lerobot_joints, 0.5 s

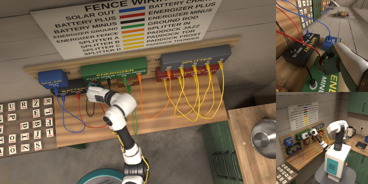R joints 37 25 105 59 -82 -86, 612 -252 248, 81 -2 -58, 3 100 1, 2, tips 15 35 125, 16 62 126, 6 44 67, -10 42 59, -22 41 54. Torso joints 428. Base. Camera 244 -340 1293, 26 -8 -96, -29 -96 0
{"j1.pos": 36.7, "j2.pos": 24.8, "j3.pos": 105.4, "j4.pos": 59.1, "j5.pos": -82.4, "j6.pos": -86.0, "grip.pos": 3, "thumb_x.pos": 15.4, "thumb_y.pos": 35.1, "thumb_z.pos": 124.5, "index_x.pos": 15.7, "index_y.pos": 61.6, "index_z.pos": 126.1, "middle_x.pos": 6.1, "middle_y.pos": 43.6, "middle_z.pos": 66.5, "ring_x.pos": -9.7, "ring_y.pos": 42.2, "ring_z.pos": 59.1, "little_x.pos": -21.8, "little_y.pos": 40.9, "little_z.pos": 53.5, "t1.pos": 428.5, "forward.pos": 0.0, "left.pos": 0.0, "turn_left.pos": 0.0}

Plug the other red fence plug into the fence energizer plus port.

{"j1.pos": 36.4, "j2.pos": 26.4, "j3.pos": 109.2, "j4.pos": 60.6, "j5.pos": -83.8, "j6.pos": -82.9, "grip.pos": 24, "thumb_x.pos": 15.3, "thumb_y.pos": 19.3, "thumb_z.pos": 124.4, "index_x.pos": 15.2, "index_y.pos": 74.9, "index_z.pos": 125.9, "middle_x.pos": 6.1, "middle_y.pos": 43.5, "middle_z.pos": 69.9, "ring_x.pos": -9.6, "ring_y.pos": 40.2, "ring_z.pos": 65.1, "little_x.pos": -20.9, "little_y.pos": 39.0, "little_z.pos": 56.5, "t1.pos": 428.5, "forward.pos": 0.0, "left.pos": 0.0, "turn_left.pos": 0.0}
